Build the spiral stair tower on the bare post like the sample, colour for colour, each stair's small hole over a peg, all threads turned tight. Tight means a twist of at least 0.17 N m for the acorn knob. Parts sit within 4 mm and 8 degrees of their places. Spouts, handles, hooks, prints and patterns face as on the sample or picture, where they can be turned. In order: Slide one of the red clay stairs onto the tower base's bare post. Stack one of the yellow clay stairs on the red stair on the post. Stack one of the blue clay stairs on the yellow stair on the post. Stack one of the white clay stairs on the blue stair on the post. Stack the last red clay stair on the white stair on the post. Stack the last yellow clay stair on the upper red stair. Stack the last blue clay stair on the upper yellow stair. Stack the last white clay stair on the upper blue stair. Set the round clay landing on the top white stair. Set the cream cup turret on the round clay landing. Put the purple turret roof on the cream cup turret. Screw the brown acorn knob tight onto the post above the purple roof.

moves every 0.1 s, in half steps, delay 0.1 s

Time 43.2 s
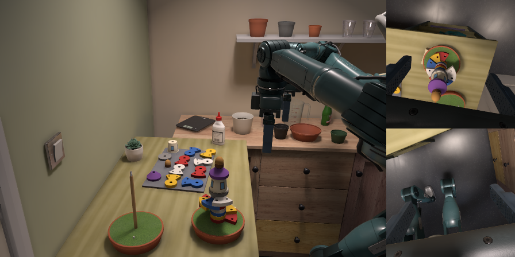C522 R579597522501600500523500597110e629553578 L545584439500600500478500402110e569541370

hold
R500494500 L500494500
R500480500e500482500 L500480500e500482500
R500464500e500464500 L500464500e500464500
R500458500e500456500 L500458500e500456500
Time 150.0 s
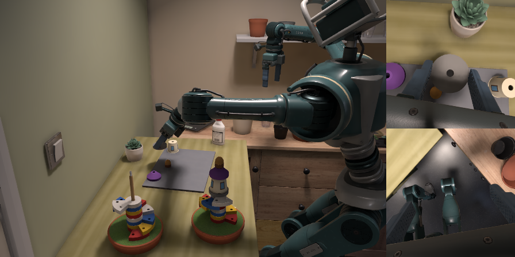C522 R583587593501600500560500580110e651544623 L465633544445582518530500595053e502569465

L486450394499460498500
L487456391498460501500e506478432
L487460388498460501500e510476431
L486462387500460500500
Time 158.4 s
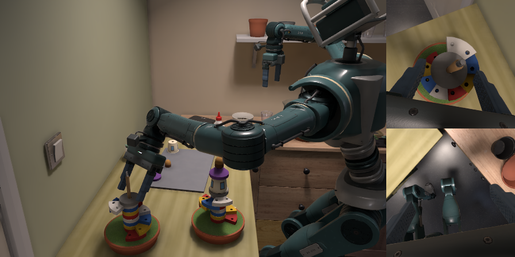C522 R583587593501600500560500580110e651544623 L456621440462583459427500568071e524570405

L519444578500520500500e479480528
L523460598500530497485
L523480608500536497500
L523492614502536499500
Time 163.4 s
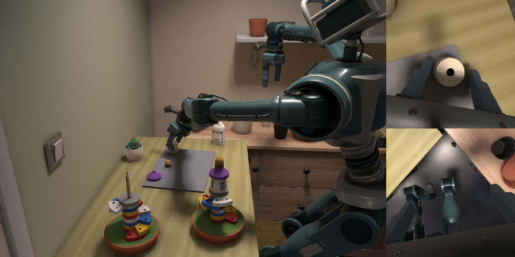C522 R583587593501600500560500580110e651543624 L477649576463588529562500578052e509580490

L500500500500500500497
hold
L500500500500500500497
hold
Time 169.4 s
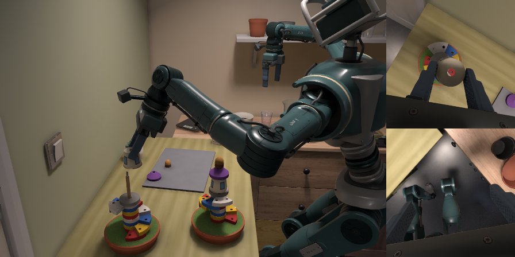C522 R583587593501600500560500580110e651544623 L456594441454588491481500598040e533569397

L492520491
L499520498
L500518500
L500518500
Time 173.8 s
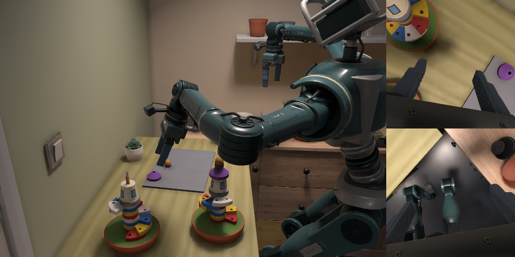C522 R583587593501600500560500580110e651544623 L473614474463593494485501599069e522568406

L499554592502502490500
L494558592502504490500
L482560588504504492500
L476560586502502493500
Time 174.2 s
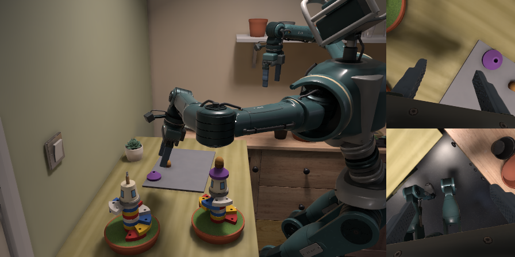C522 R583587593501600500560500580110e651544623 L472626494470595495487501599069e511565423

L469560584502502493500
L463556581502504493500
L463550571
L466542560500502497500e490514569
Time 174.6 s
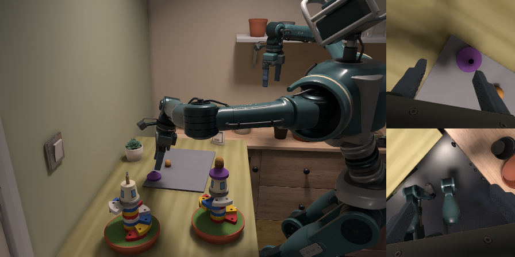C522 R583587593501600500560500580110e651544623 L465638511475597497489501599069e503569442

L475528542502500499500
L485516526
L493506511
hold
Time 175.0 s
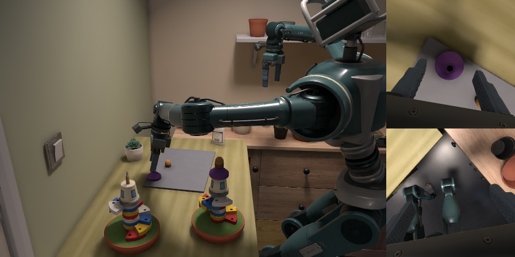C522 R583587593501600500560500580110e651544623 L461644519476597497489500599069e502572454

hold
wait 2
L500508500
L499518498
L500532497
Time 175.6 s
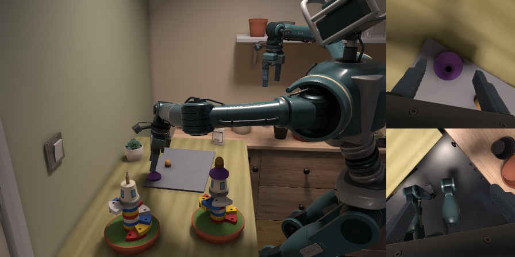C522 R583587593501600500560500580110e651544623 L461644519476597497489500599069e502572454

L502538499
L500536500
L500528500
L500520500
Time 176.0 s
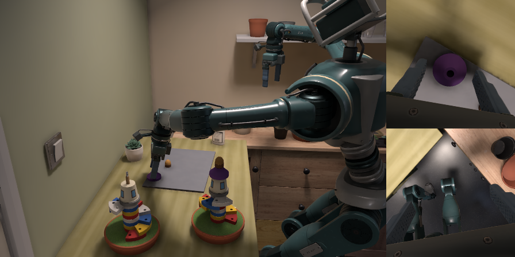C522 R583587593501600500560500580110e651544623 L461652519476597497489500599069e502576455

L500516500
hold
hold
L500500500500500500475
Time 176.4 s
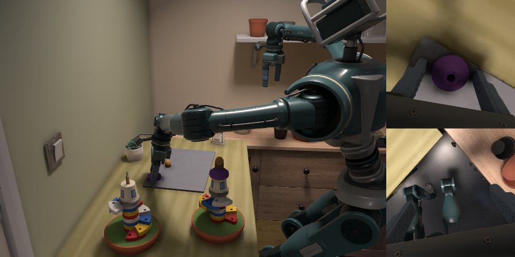C522 R583587593501600500560500580110e651544623 L461655519476597497489500599069e502577456

hold
L500500500
hold
hold
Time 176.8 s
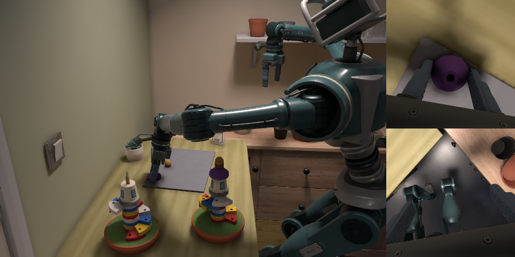C522 R583587593501600500560500580110e651544623 L461655519476597497489500599052e502577456

hold
L500488497500500500490
L501472492
L499446480
L497426469
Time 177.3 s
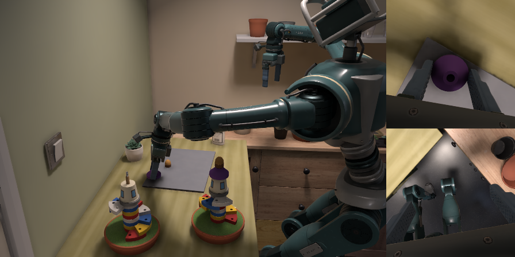C522 R583587593501600500560500580110e651544623 L461651518476597497489500599052e502576454

L494416453500498500500
L494416437500494500500
L492424426500486500500e514464436
L490432417499480498500
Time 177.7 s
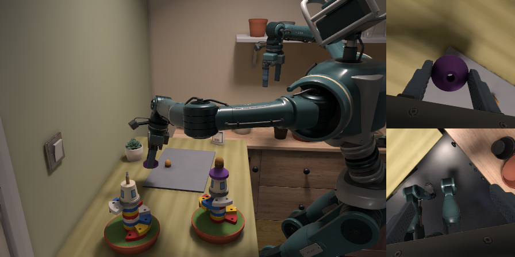C522 R583587593501600500560500580110e651544623 L460632504476597496484500599052e504567439

L488440411499474498500
L490446407499472498500
L491448406500470500500
L491448403500468500500
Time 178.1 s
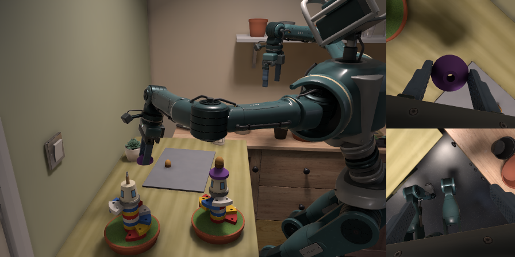C522 R583587593501600500560500580110e651544623 L458620485478597492464500593052e509564426

L491450403498466501500
L491452403497466500500
L493450404499466498500
L492450407500468500500
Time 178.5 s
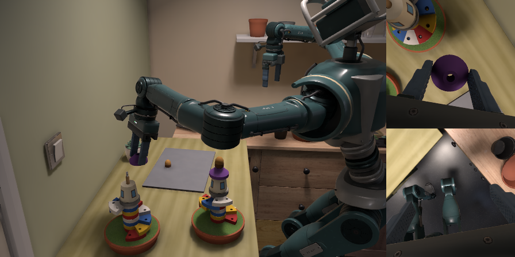C522 R583587593501600500560500580110e651544623 L457610466480597486445500583052e514564417

L493452417500472500500
L493460430500476500500
L496472451498484501500
L497484471498490501500
